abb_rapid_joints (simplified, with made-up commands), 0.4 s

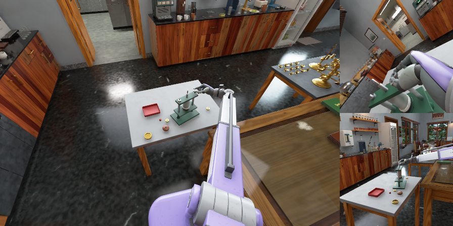R joints 33 76 288 85 -84 -18, 787 -207 241, 0 99 -14, 100 0 0, 0, tips 16 33 122, 16 63 122, 7 33 70, -8 29 64, -17 31 56. Torso joints 703. Base. Head -12 49. Camera 33 153 920, 64 -14 -76, -21 -98 0
MoveAbsJ [33.1,76.0,288.0,84.6,-84.2,-18.3], v10, fine, tool0;
g_MoveTo 0.0;
Set_thumb [15.5,32.8,121.7];
Set_index [16.1,63.0,122.4];
Set_middle [6.9,32.5,70.0];
Set_ring [-7.7,28.6,64.3];
Set_little [-16.6,31.4,56.1];
Set_torso [702.8];
Set_base [0.0,0.0,0.0];
Set_head [-12.2,49.0];

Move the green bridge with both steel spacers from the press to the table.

MoveAbsJ [33.0,75.5,290.9,84.6,-84.1,-18.8], v30, fine, tool0;
Set_thumb [16.4,45.1,117.7];
Set_index [17.5,51.8,120.4];
Set_middle [6.9,32.6,69.9];
Set_ring [-7.9,28.6,63.0];
Set_little [-16.1,31.4,56.7];
Set_base [0.1,-0.1,0.0];
